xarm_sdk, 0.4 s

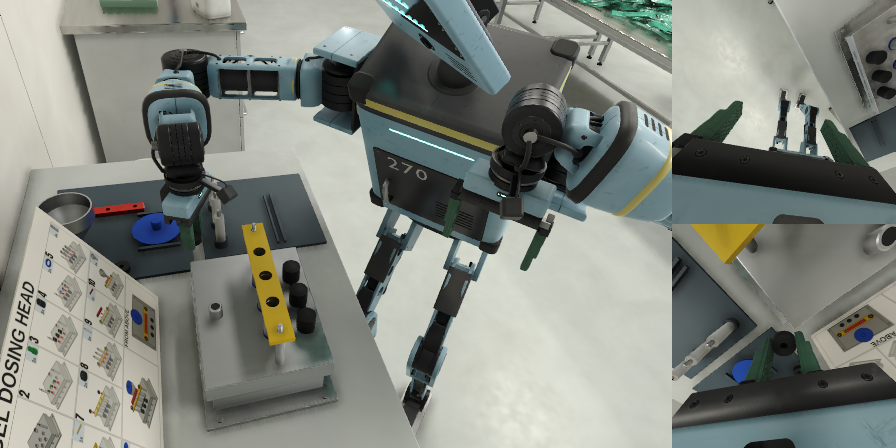R 466 -330 937, 1 1 -100, 92 39 1, 30. L 361 175 1122, -1 0 -100, 0 -100 0, 110. Base. Camera 964 227 1612, -67 -34 -65, -51 85 8
right.set_servo_cartesian([465.9, -329.9, 937.0, 179.3, 0.0, 112.9])
right.set_gripper_position(234)
left.set_servo_cartesian([361.2, 175.5, 1121.9, -179.9, 0.5, 0.1])
left.set_gripper_position(850)
base.move(0.0, 0.0, 0.0)

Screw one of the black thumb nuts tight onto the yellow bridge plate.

right.set_servo_cartesian([497.2, -241.6, 977.7, 179.4, -0.3, 131.2])
right.set_gripper_position(165)
left.set_servo_cartesian([361.3, 175.5, 1122.1, -179.9, 0.5, 0.1])
base.move(-0.1, 0.1, 0.0)
